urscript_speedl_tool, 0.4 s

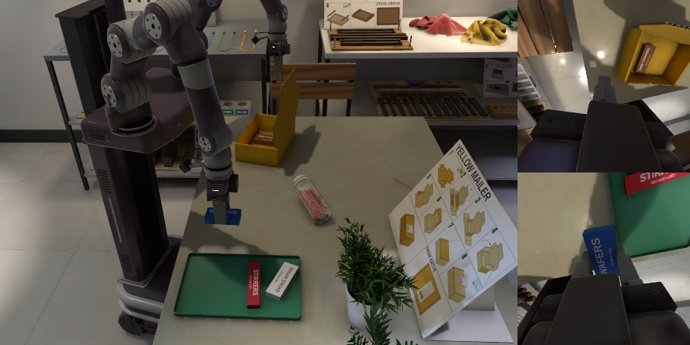R -115 751 915, 0 100 -1, -11 -1 -99, 43. L 57 687 1667, 0 97 -26, -29 -25 -92, 0. Base. Camera 1628, -2 57 82, 100 3 0

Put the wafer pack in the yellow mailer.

speedl(in_tool([0.000, -0.270, 0.005, -0.01, 0.00, 0.14]), a=5) # right
rq_move(165) # right
speedl(in_tool([0.000, -0.001, 0.000, 0.00, 0.00, 0.00]), a=5) # left
rq_move(255) # left
set_base([0.000, 0.000, 0.000])
